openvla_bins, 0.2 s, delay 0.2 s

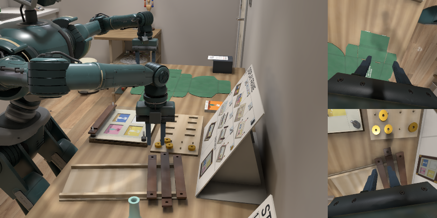R -24 95 1015, -1 92 40, 100 1 0, 29. L -83 -201 1542, 0 92 40, -99 -6 16, 60. Base. Camera 588, 0 -92 -40

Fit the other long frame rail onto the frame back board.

132 139 125 127 127 127 67 128 128 128 128 128 128 139 128 128 128
